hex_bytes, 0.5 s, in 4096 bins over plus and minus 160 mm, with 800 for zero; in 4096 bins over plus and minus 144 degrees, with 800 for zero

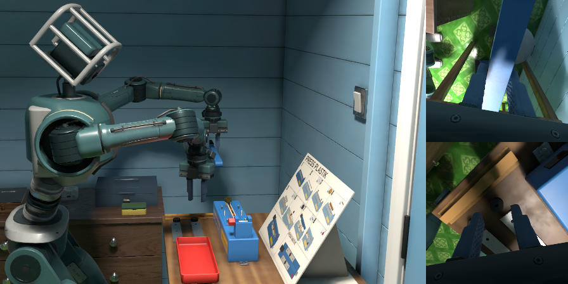R -45 595 1869, 1 100 0, 93 -1 -37, 36. L 5 505 2187, 0 100 -1, 99 0 12, 25. Base. Camera 1477, 0 21 98, 100 -2 0

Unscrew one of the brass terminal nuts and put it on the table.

8289D27037F67FFB47AC1800800800800800800FFA800800800
